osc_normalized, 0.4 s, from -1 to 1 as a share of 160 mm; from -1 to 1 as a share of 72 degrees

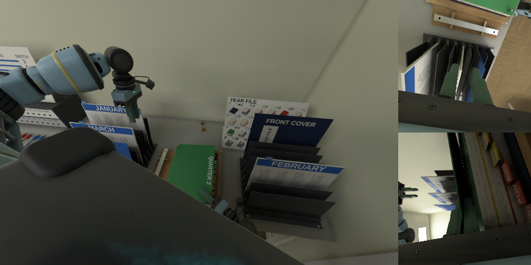R 322 152 80, 28 96 -7, 4 -9 -100, 2. L 357 486 322, -15 -5 -99, -91 -38 16, 21. Base. Head 30 45. Camera 103 41 680, 61 35 -71, 50 -87 0

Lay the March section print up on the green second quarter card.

[0.000, 0.000, 0.000, 0.000, 0.000, 0.000, 1.00, -0.199, 0.517, 0.017, -0.008, -0.003, -0.001, 0.61, 0.000, 0.000, 0.000, 0.000, 0.000]
